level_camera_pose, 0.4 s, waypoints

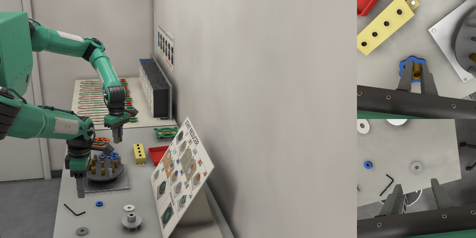R -294 676 1107, -1 100 0, 6 0 -100, 53. L -257 739 1618, 0 100 0, -59 0 -81, 15. Base. Camera 843, 0 37 93, 100 -1 0
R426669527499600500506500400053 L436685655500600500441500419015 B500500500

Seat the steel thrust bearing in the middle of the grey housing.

R424694526499600500506500400053 L433684629500600500445499416000
